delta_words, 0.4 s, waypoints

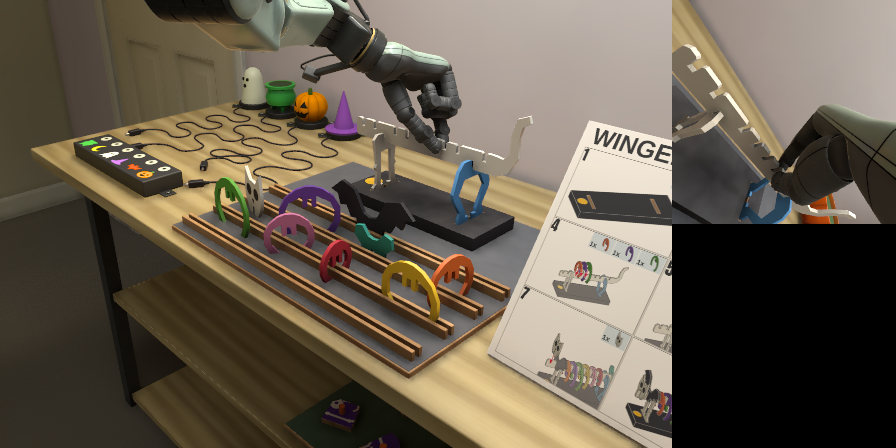R 155 323 942, 41 85 -32, 77 -14 63, 0, tips 19 46 148, 22 65 150, 8 54 76, -14 52 67. Base. Camera 464, 0 44 90, 100 1 0

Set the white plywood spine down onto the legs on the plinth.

R right 4 up 1 near 3 tipaway 5 cw 3 tipleft 13t500499500i500501500m500500500r500500500 B500500500
